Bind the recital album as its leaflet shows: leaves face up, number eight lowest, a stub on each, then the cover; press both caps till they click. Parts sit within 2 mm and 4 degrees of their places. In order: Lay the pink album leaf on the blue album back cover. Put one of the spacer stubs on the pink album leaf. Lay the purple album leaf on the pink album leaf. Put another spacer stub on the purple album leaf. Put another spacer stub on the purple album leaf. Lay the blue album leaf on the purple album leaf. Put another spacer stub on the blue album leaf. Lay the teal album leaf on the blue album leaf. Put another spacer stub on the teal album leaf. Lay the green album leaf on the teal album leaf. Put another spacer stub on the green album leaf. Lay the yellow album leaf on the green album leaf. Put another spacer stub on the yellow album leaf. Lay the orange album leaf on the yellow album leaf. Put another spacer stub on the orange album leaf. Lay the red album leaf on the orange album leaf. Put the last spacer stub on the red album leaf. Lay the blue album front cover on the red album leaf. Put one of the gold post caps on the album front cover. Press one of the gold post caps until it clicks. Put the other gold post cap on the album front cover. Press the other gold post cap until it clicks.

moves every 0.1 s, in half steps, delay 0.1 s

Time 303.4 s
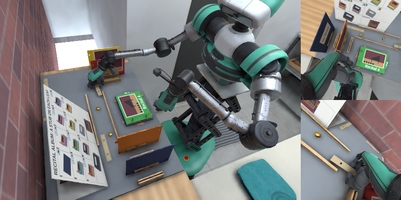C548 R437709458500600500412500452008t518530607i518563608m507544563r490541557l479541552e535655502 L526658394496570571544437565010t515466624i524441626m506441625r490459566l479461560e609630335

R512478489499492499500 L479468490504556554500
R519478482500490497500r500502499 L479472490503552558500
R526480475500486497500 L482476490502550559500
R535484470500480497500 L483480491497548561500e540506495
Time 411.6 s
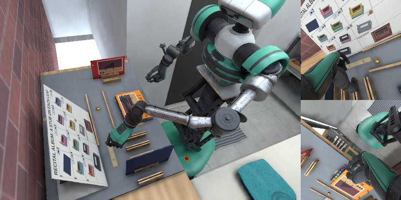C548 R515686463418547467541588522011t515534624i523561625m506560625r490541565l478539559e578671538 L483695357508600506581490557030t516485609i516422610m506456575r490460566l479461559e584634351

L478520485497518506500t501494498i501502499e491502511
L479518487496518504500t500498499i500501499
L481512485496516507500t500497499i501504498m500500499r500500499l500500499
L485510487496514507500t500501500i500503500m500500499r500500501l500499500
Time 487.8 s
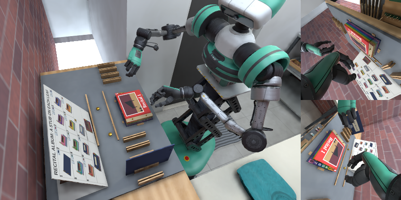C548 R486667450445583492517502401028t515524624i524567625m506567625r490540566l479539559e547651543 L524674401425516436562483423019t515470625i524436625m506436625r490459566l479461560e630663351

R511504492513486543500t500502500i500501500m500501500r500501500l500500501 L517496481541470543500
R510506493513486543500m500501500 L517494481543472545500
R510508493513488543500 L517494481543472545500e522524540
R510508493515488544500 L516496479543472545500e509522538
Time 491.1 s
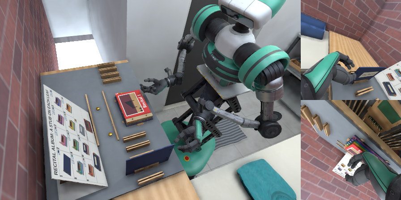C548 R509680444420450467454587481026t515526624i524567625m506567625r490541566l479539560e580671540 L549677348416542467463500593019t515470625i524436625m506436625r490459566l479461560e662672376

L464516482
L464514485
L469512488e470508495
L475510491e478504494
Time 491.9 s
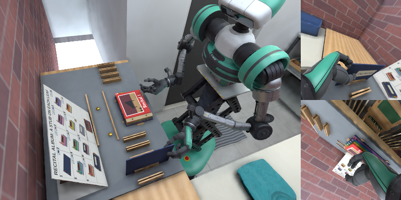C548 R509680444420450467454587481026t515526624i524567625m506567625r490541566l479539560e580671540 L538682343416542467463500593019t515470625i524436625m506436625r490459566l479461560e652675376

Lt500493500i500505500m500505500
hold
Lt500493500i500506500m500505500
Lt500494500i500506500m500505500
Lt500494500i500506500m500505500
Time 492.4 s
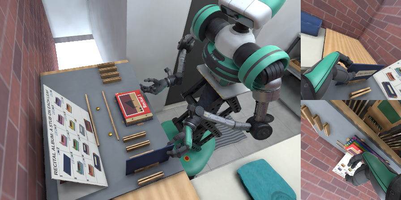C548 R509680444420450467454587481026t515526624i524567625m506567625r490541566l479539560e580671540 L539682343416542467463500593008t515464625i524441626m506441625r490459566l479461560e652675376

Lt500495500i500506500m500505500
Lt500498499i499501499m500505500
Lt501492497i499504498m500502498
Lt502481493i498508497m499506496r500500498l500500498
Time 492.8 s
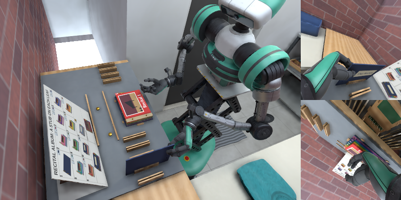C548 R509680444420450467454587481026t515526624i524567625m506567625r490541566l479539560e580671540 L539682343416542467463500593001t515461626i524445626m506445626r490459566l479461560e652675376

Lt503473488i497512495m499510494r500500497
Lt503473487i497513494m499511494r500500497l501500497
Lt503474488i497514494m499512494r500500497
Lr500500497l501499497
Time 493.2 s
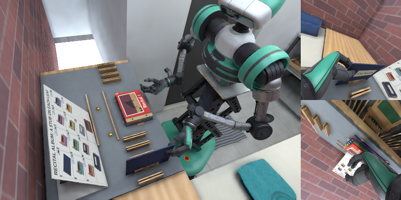C548 R509680444420450467454587481026t515526624i524567625m506567625r490541566l479539560e580671540 L538682343416542467463500593000t515459624i524445626m506445625r490460563l479461557e652675376

Lr500500497
Lr500500497l500500498
Lr500499497l500500498
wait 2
L500476500r500499498l500499499
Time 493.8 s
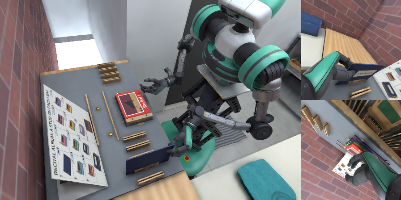C548 R509680444420450467454587481026t515526624i524567625m506567625r490541566l479539560e580671540 L539682343416542467463500593000t515459625i525446625m505446625r490459558l479460553e652675376

L500452500
L501434501
L501426501r499499499l500499499e482500490
L500434500e482500487
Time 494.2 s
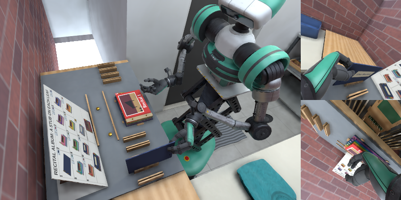C548 R509680444420450467454587481026t515526624i524567625m506567625r490541566l479539560e580671540 L539674343416542467463500593000t514459625i525446626m505446625r490458557l479459552e650676375

L500450500e485500493
L500472500
hold
hold
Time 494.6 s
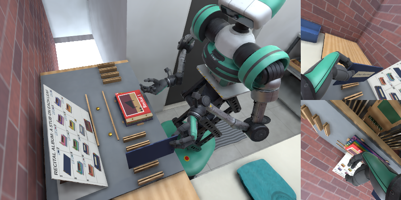C548 R509680444420450467454587481026t515526624i524567625m506567625r490541566l479539560e580671540 L539663343416543467463500593000t514459625i525446625m505446625r490457556l478459551e647676373

hold
hold
L487480504504508502500
L473462509510518502500
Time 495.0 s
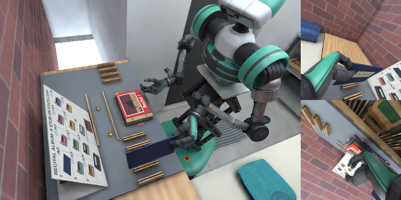C548 R509680444420450467454587481026t515526624i524567625m506567625r490541566l479539560e580671540 L539663343416542467463500593000t514459625i525446625m505446625r490457556l478459551e647676373

L453458523518532502500
L436466537525546503500e467492474
L428474549530554502500e465490470
L428484555531556501500e462490475
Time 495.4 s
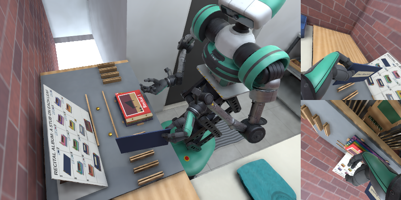C548 R509680444420450467454587481026t515526624i524567625m506567625r490541566l479539560e580671540 L526656350410544498490484598000t514459625i525446625m505446625r490457556l478459551e637675368

L431492564534556498500e458488479
L435498571534554495500i496514494e452488482
L437502576533554491500e444486485
L440506582533554488500
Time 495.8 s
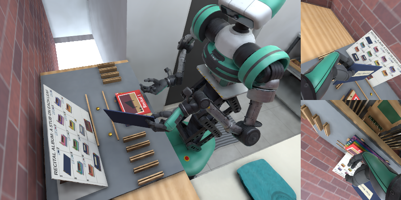C548 R509680444420450467454587481026t515526624i524567625m506567625r490541566l479539560e580671540 L513655364418541539523463590000t514459625i525446625m505446625r490457556l478459551e629673365

L443506582533552482500
L446508579534550478500
L449506571532548475500
L452504565532548472500
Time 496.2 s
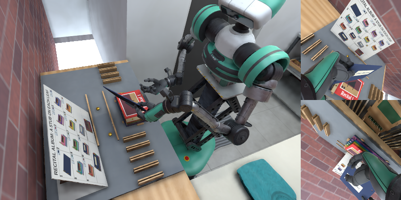C548 R509680444420450467454587481026t515526624i524567625m506567625r490541566l479539560e580671540 L501656383445535575547439563000t514459625i525447625m505446625r490457556l478459551e612669363

L453502558530546471500
L456502550529542472500
L467500537522532479500
L478498524513520488500e459466506
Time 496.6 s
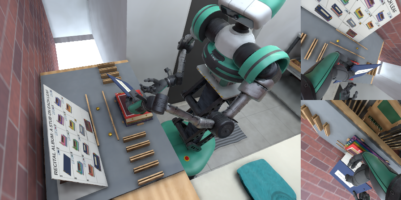C548 R509680444420450467454587481026t515526624i524567625m506567625r490541566l479539560e580671540 L492657397481523595548418530000t514460625i525447625m505446625r490457556l478459551e592659367

L491496511506508494500
hold
hold
Li495514494
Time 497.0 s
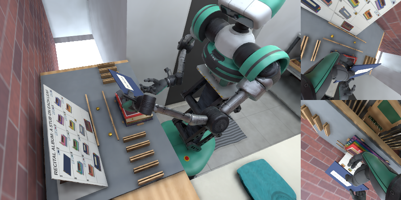C548 R509680444420450467454587481026t515526624i524567625m506567625r490541566l479539560e580671540 L490657400491518598546414520000t514460625i525447625m505446625r490457556l478459551e586654367

L500498500501500499500
hold
hold
L500498500
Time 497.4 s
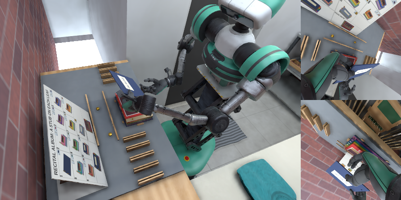C548 R509680444420450467454587481026t515526624i524567625m506567625r490541566l479539560e580671540 L490657400491518598545413520000t514460625i523446626m505446625r490457556l478459551e586654367

hold
hold
hold
R501496501
hold
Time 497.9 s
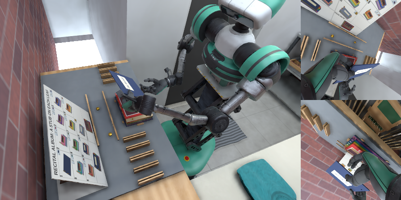C548 R509680444420450467454587481026t515526624i524567625m506567625r490541566l479539560e580671540 L490657400491518598545413520000t514460625i523446626m505446625r490457556l478459551e586654367

hold
hold
R490502493491498505500
R480504488483496508500
R472506482477494511500
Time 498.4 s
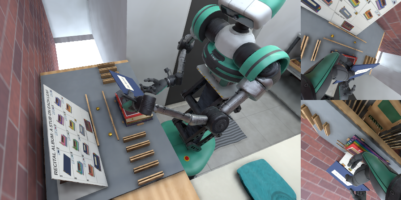C548 R508680443421448468453585479026t515526624i524567625m506567625r490541566l479539560e580671540 L490657400491518598545413520000t514460625i523446626m505446625r490457556l478459551e586654367

R467504479474492514500
R465492481481492509500
R464478485490496504500
R466474488
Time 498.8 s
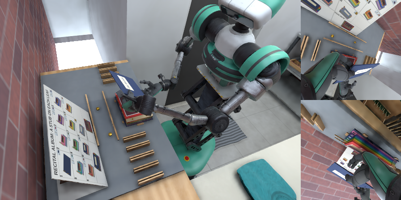C548 R500679439427437474447576462026t515526624i524567625m506567625r490541566l479539560e575673535 L490657400491518598545413520000t514460625i523446626m505446625r490457556l478459551e586654367

R475476491 Lt503473488m501510495
R487484495
R496492498
Lm499509496
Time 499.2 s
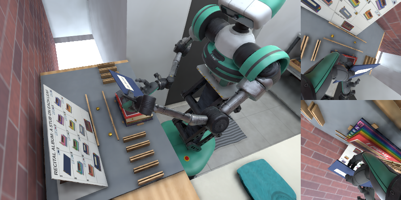C548 R496676437427436475447576462026t515526624i524567625m506567625r490541566l479539560e574673533 L490657400491518598545413520000t514460625i523447625m506446625r490457556l478459551e586654367

hold
Rt500503500i500497500m500497500
Rt500505500i500495500m500495500
Ri500495500m500495500
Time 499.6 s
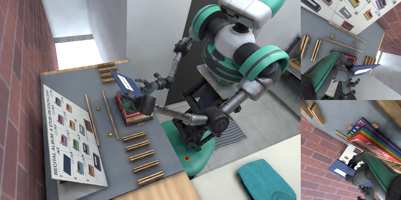C548 R496676437427436475447576462023t515528624i524566625m506565625r490541566l479539560e574673533 L490657400491518598545413520000t513460625i523447625m506446625r490457556l478459551e586654367

Rt500504500i500495500m500495500
Rt500504500i500495500m500495500
Rt500504500i500495500m500495500
Rt500504500i500495500m500495500
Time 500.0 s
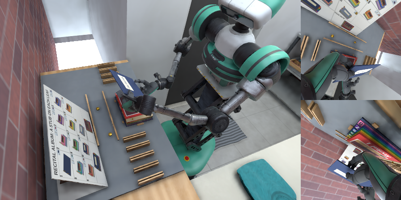C548 R496676437427436475447576462011t515533624i524559626m506559625r490541566l479539560e574673533 L490657400491518598545413520000t513460625i523447625m506446625r490457556l478459551e586654367

Rt500504500i500494500m500495500
Rt500504500i500494500m500494500
Rt500504500i500495500
Rt500505498i499497498m500497498l500500499
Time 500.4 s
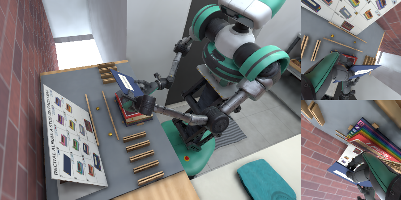C548 R496676437427436475447576462002t515537625i524553626m506554626r490541566l479539560e574673533 L490657400491518598545413520000t513460625i523447625m506446625r490457556l478459551e586654367

Rt501515494i498494496m499494495r500500498l500501498
Rt502524490i497490495m499490494r500500497l501500497
Rt503524489i497489495m499489494r500500497l501501497
Ri497488495m499488494r500500497
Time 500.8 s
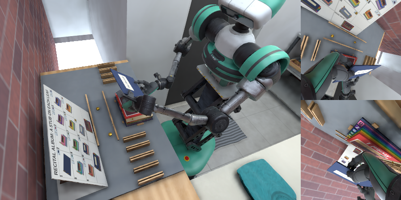C548 R496676437427436475447576462000t515539624i524552625m506553625r490541563l479539557e574673533 L490657400491518598545413520000t513460625i523447625m506446625r490457556l478459551e586654367

Rt503523490r500500497l500500498
Rr500500497l500500498
Rr500500497l500500498
hold
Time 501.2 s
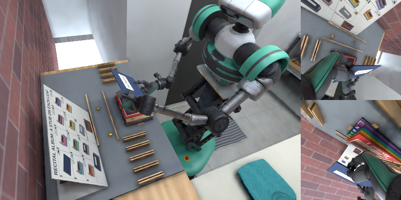C548 R496676437427436475447576462000t515539624i524552625m505553625r490540560l479540555e574673533 L490657400491518598545413520000t513460625i523447625m506446625r490457556l478459551e586654367

Rr500501497l500501498 Lt503479492i499510496m499508497
Lt501493498i500503499m500503499
Lt500501500i499499500m500499500
Rr499501499l500501499 Li499498500
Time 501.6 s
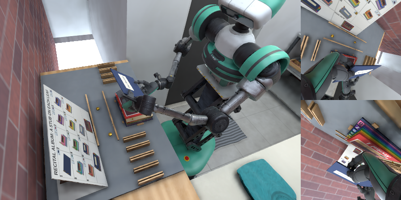C548 R496676437427436475447576462000t515539624i524552625m505553625r490541557l478541552e574673533 L490657400491518598545413520000t513461625i524447626m506445625r490457556l478459551e586654367

Lt500501500i499498500m500498500
Lt500501500i500498500m500498500
Rr500501499l500500499 Lt500506499i500495500m500494500r500501501l500501501
Lt501508499i501492500m500492500r500503503l501502503
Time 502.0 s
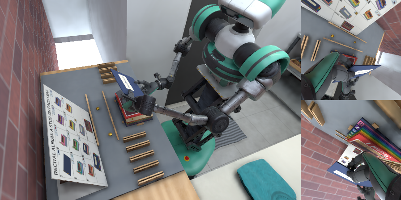C548 R496676437427436475447576462000t515539624i524552625m505553625r490542557l478542552e574673533 L490657400491518598545413520005t513463625i522444626m506442625r490457556l478459551e586654367

Li501494500r500502506l501502505
Lt501503500m500498500l500500504
L502498496t501501500m500501500l500500502
L502492473t501500500r500500502l500500502
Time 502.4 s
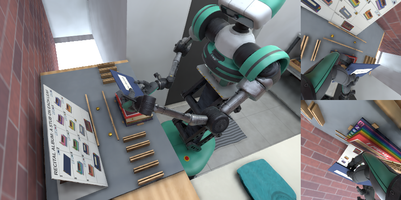C548 R496676437427437475447576462000t515539624i524552625m505553625r490543556l478542551e574673533 L490657400491518598545413520019t514470624i523437626m506436625r490460562l478460556e586654367

L507486446499500499500r500500502
L520478434494500497500r500500502l501500502
L537474440487502495500r500500502l501500502
R503498503501498499500 L567474483482502490500r500500502
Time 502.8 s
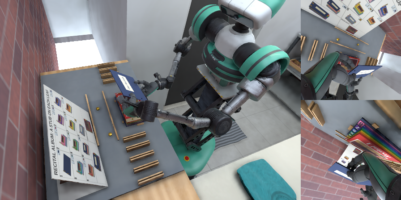C548 R496676437427437474447576462000t515539624i524552625m505553625r490543556l478542551e574673533 L493654389491521597544413523018t515470624i524437626m506437625r490460564l479461558e587652363

R507498504506498497500 L593478533478500480500e549518467
R515502510517500489500 L600496567478498474500e555506453
R524510513529504481500 L594516578477494470500e549488447
R534516512537508475500 L577542581470486465500e528474457
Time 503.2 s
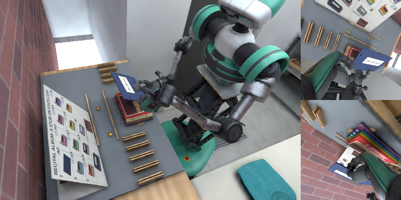C548 R498677439423444469452582469000t515539624i524552625m505553625r490543556l478542551e574672536 L512653396494537593530412537018t515470624i524437626m506437625r490460566l479461559e596653355

R539518507546512473500 L553560576463480464500e496464473
R540510498550514471500 L524572563455476468500e465460495
R536500488549514470500 L502574545452476473500e445456511
R524496485539508474500 L492564527461482482500e452464516
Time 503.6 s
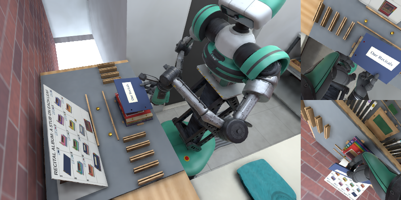C548 R506681439412473461469595504000t514539624i524551625m505553625r490543556l478542551e576673535 L521667410492565576501424565018t515470624i524437626m506437625r490460566l479461559e595645349

R514494486526504481500 L491550511473488490500e470484518
R507494493513504490500 L496526504
L499506501
hold
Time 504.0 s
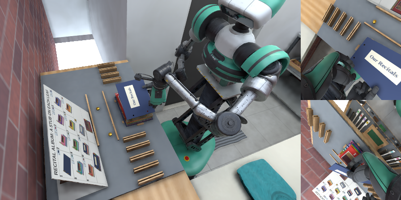C548 R509682437408491461481596521000t514539624i524551625m505553625r490543556l478542551e576676527 L520677412492577564491436576018t515470624i524437626m506437625r490460566l479461559e588640352

Rt505524489
hold
hold
hold
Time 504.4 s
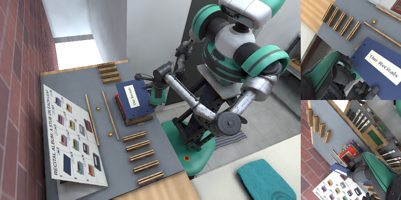C548 R509682437408491461481596521000t515539624i524551625m505553625r490543556l478542551e576676526 L519677412492576564491436576018t515470624i524437626m506437625r490460566l479461559e588640352

R497504497497498506500 L500516500t500496500i500504500m500504500
R496512496497498508500 L499536499t501494499i500504499m500502499
R497516497497498508500 L499542499t500499500i500503500m500501500
R500514497496498507500 L499534499t500497499i500502499m500501499
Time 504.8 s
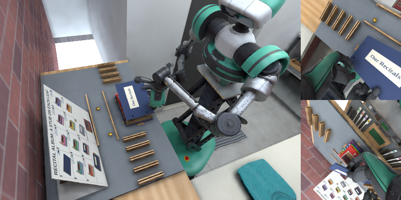C548 R508684437409487461478595520000t515538624i524551625m505553625r490543556l478542551e576676527 L519682412492576564491435576011t515466624i524440625m506439625r490460566l479461559e589642352

L500518500t501489496i499506498m500506498r500500498l500500498
Lt500499500i500501500m500500501r500500501l500501500
Lt501494498i499503499m500502499r500500499l500500499
L500498500t499506502i501497501m500498501r500500501l500500501
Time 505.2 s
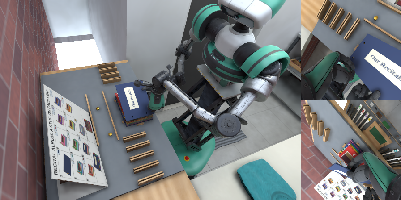C548 R508685436410484460475595518000t515539624i524551625m505553625r490543556l478542551e576676528 L519686412492576564491435576004t516461622i523443624m506442624r490460565l479461559e590644353

Lt500499500i500501500m500502500
Lt501493498i500504499m500505499r500499498l501499498
R500498500 Lt500503502i500498501m500499501r500500501l501500501
Lt499506502r500500501
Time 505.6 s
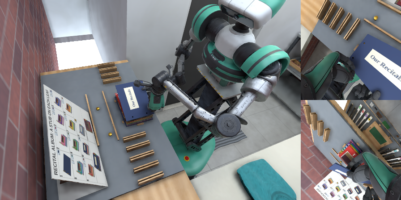C548 R508685436410484460475595518000t515538624i524551625m505553625r490543556l478542551e576676528 L519686412492576564491435576000t516458622i523446624m506445624r490459564l479460558e590644353

R500498500 L500500500
R500504500 L500512500
R500512500500498503500 L501524501
R500512500 L501530501
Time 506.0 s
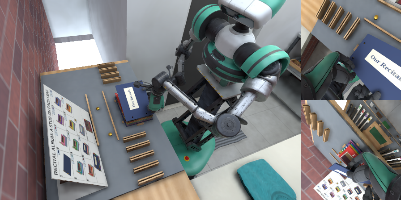C548 R508687436410484460475595518000t515538624i524551625m505553625r490543556l478542551e576676528 L519688412492576564491435576009t515465624i523441626m506441625r490460566l479461560e590644353

R500510500 L500528500499500499500
L500516500
hold
hold
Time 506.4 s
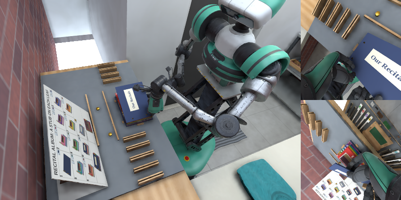C548 R508689436410483460474595518000t515539624i524551625m505553625r490543556l478542551e576676528 L519693412493577564491436576009t515465624i523441626m506441625r490460566l479461560e591646354

hold
hold
Rt502513496i498494498m500494497 L500504500
R500498500500502497500t500501500i500499500m500499500 L499510501
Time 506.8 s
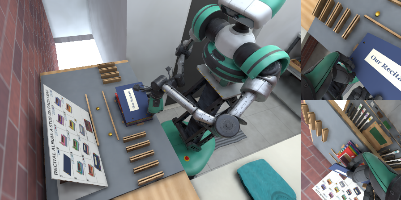C548 R508689436410483459474595518000t515538624i524551625m505553625r490543556l478542551e576676528 L519693412493577564491436576009t515465624i523441626m506441625r490460566l479461560e591646354

R500500503497502486500t500499500i500501500m500501500 L500512503
R501502504498502472500t500499500i500501500m500501500 L501510504
R501506507497504456500t500498499i500502499m500502499 L500508506i501496501
R500508511496506443500t500497499i500502499m500502499
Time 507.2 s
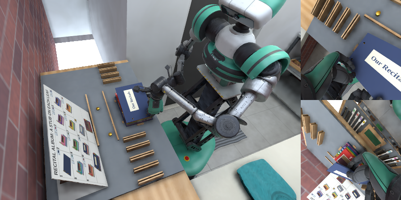C548 R508690437408497461489598518004t514537624i524554626m505556626r490543556l478542551e576676528 L519695412492577564491436576008t515465624i523444625m506441625r490460566l479461560e591647354

R500510517501506441500i500503499m499502499 Li501495501
R501512524505504445500e489506474 Li501495501
R502512534508502456500i500502500e496504490 L500498500i501496501
R505512545509502469500t500500501 L501490499i501497501
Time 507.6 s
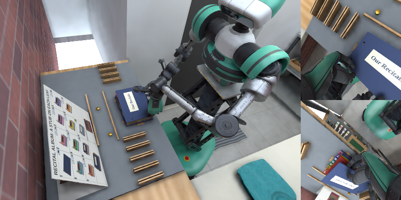C548 R509695442413535465531593518010t514534623i524558625m504560625r490543556l478542551e574677523 L519696413493577564491436576010t515465624i524440625m506441625r490460566l479461560e591647355

R511510555507500482500i499500500 L500466497
R518504560503500492500i500499500 L496440493i500502500e493478490
R527478557i500501500m501501500r500499502l500499502 L486418480e488466487
R531450550r500499504l500499503 L478412468e486464488
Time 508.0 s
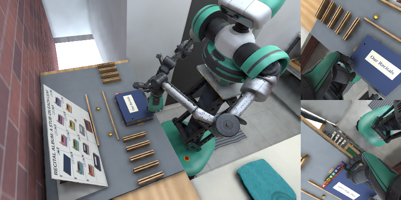C548 R512697454418547466541588522010t514534624i524558625m504559625r490543556l478542551e576675530 L518687411493577564491436576010t515465624i524439626m506441625r490460566l479461560e590645353

R527444537t501499500m502501500r500497505l501497504 L478428468e487472493
R518452524r500499506l501499505 L484452477e493482496
R508472511 L492476489
Rr500501503l501500503 L497490497
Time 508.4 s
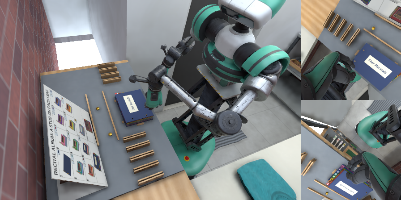C548 R517686461418547466541588522012t515533624i524560625m506560625r490540563l478539556e578672537 L514674405493577564491436576010t515465624i524440626m506441625r490460566l479461560e587638352

Rr500500502l500500502
Rr500500502l500500502 L500498500501500501500
L500498500
hold
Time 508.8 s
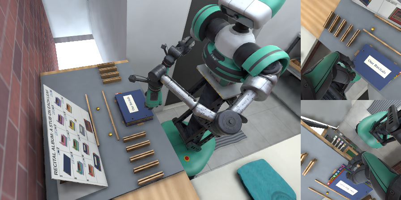C548 R517686461418547467541588522012t515533624i524560625m506560625r490541565l478539559e578672537 L514673405492576564491436576010t515465624i524440626m506441625r490460566l479461560e587637352

hold
L490496487500514506500t500506500i500495500m500494500
L479496473500528511500t500508500i500492500m500492500
L470498457500544517500
